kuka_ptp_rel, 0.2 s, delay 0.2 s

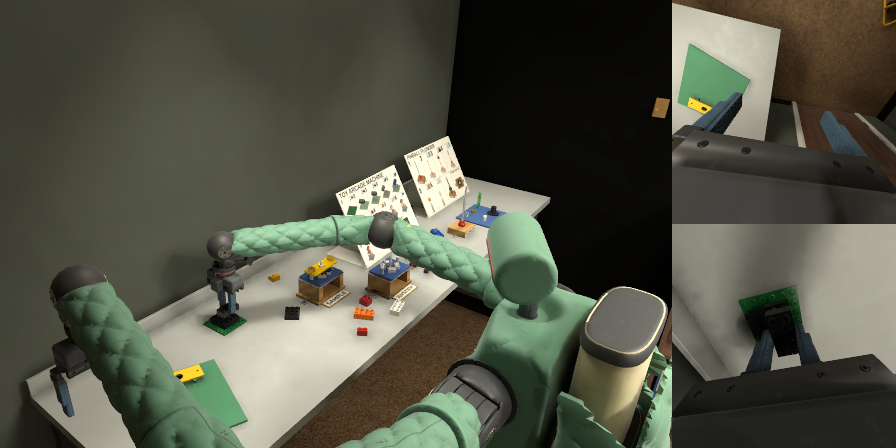R joints 96 7 -92 67 95 -91 -33, 899 145 69, 0 -1 -100, -100 -6 0, 31. L joints 12 114 1 100 115 -98 10, 563 696 318, 0 0 -100, 0 100 0, 110. Torso joints 493. Base. Camera -234 1013 1009, 57 -70 -43, -77 -64 2

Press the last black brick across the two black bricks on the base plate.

R: PTP_REL {A1 -0.60, A2 -0.21, A3 -0.15, A4 -0.37, A5 -0.46, A6 0.34, A7 -0.69}
R: GRIP(17.5)
L: PTP_REL {A1 -0.05, A2 0.01, A3 0.03, A4 -0.02, A5 0.01, A6 0.01, A7 -0.01}
